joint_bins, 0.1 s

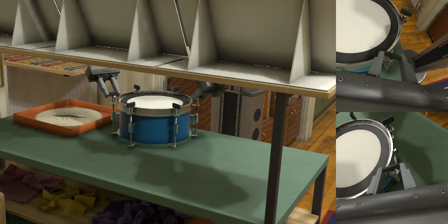R joints 93 40 -122 104 -11 5 -102, 560 -112 975, 22 73 -65, 96 -29 1, 35. L joints 89 52 -118 123 -26 14 -125, 379 139 976, -17 -74 -65, -97 23 0, 35. Torso joints 799. Base. Camera 1732 1101 1386, -75 -61 -27, -64 77 3

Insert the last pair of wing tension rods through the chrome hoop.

128 128 128 128 128 128 128 106 128 128 128 128 128 128 128 106 128 128 128 128
